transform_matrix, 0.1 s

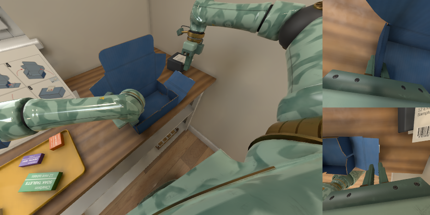R 549 -395 929, -4 12 -99, 42 -90 -13, 13. L 476 -29 821, 43 10 -90, 23 -97 0, 10. Base. Camera 183 -37 1243, 52 -30 -80, -49 -87 0
right matrix: 0.905 0.423 -0.039 0.549 0.425 -0.897 0.122 -0.395 0.017 -0.127 -0.992 0.929; gripper: 0.013
left matrix: 0.875 0.226 0.428 0.476 0.204 -0.974 0.097 -0.029 0.439 0.002 -0.899 0.821; gripper: 0.010
base: 0.000 0.000 0.000

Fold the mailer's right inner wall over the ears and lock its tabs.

right matrix: 0.965 0.259 -0.043 0.563 0.262 -0.951 0.166 -0.421 0.002 -0.172 -0.985 0.905
left matrix: 0.864 0.231 0.447 0.479 0.205 -0.973 0.107 -0.027 0.459 -0.001 -0.888 0.811; gripper: 0.009
